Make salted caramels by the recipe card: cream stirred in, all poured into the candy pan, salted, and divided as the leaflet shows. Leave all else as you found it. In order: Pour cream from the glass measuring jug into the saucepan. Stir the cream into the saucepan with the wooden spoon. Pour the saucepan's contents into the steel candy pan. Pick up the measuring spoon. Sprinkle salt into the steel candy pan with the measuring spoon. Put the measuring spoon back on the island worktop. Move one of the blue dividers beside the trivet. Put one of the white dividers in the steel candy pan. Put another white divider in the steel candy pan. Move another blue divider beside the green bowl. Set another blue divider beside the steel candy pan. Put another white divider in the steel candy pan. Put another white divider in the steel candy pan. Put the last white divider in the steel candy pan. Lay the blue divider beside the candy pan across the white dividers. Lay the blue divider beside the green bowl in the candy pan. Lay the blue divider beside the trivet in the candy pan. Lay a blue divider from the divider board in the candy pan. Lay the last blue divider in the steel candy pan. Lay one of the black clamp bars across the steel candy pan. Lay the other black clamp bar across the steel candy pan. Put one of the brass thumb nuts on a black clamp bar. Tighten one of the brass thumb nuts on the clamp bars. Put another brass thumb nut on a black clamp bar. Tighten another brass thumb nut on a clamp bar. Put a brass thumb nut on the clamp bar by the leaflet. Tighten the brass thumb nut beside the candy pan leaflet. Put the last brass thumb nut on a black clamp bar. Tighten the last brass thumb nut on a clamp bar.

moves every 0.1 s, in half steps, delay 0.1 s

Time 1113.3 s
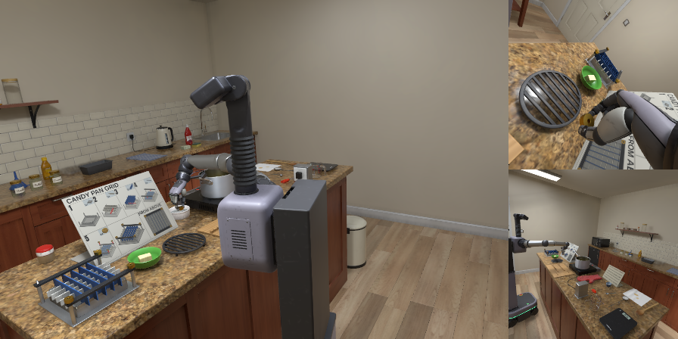C515 R405629601500600500450500413010t513524604i513554605m505538553r492536547e474581579

B506530529
B504517516
B503507508
B506509511
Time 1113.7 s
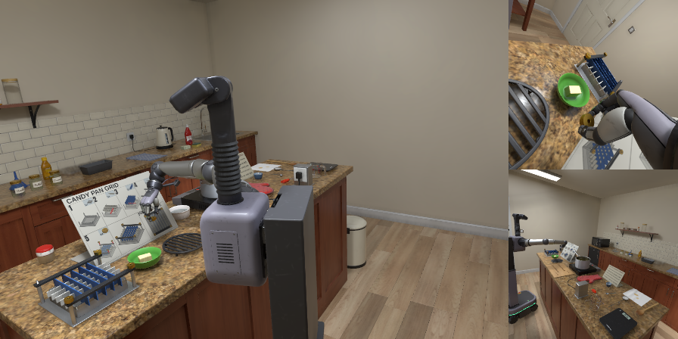C515 R386629579500600500458500409010t513524604i513554605m505538553r492536547e456582564

B513520522
B521532534
B526541544
B530548551
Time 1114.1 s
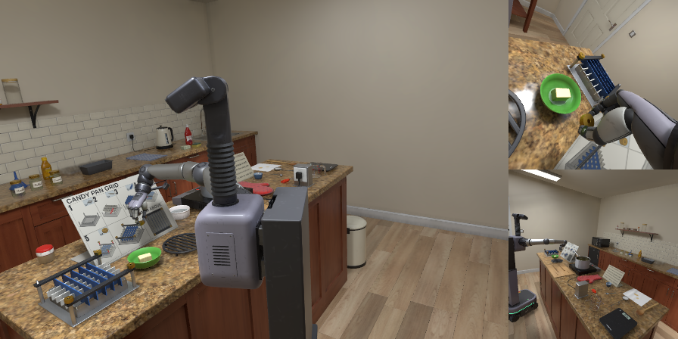C515 R373629568500600499464499407010t513524604i513554605m505538553r492536547e443581555

B532552556
B532552557
B530550554
B527545548
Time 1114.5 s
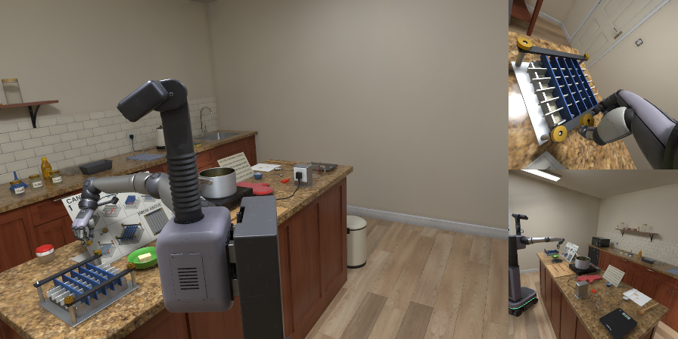C515 R337629528500600500479500402010t513524604i513554605m505538553r492536547e409581528

B523537540
B517527530
B510516518
hold
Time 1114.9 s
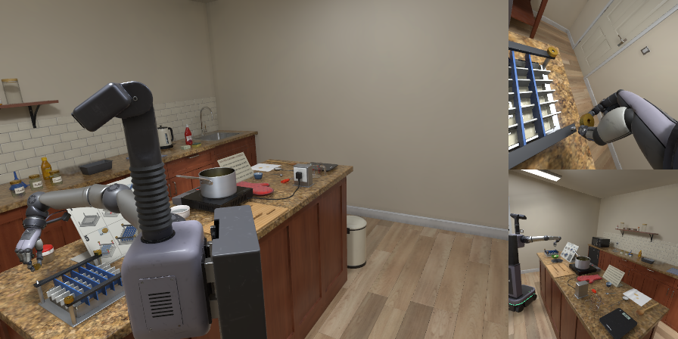C515 R316629494500600500492500400010t513524604i513554605m505538553r492536547e388582504

hold
hold
hold
hold
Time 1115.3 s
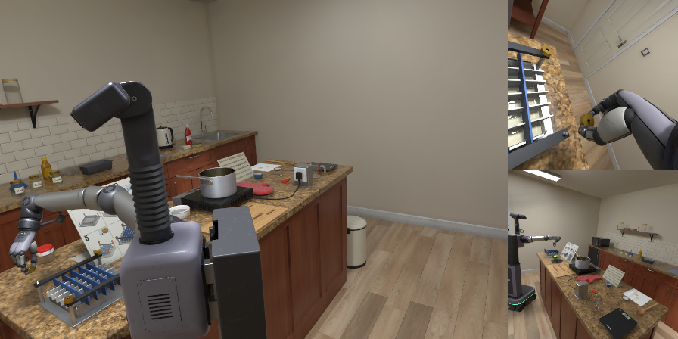C515 R315629493500600500493500400010t513524604i513554605m505538553r492536547e386582502

hold
hold
hold
hold
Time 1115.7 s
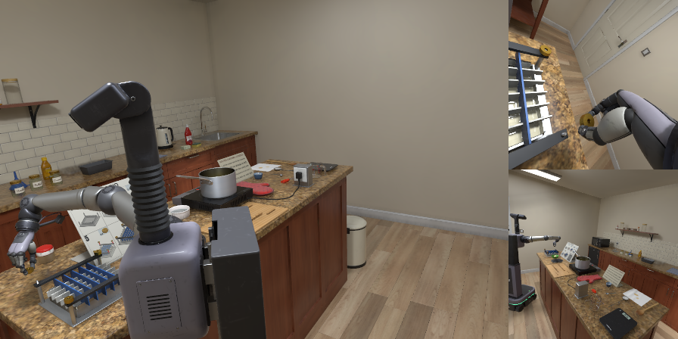C515 R315629492500600500493500400010t513524604i513554605m505538553r492536547e386582502

R502522496
R502542496500500502500
R504544498
R504528500
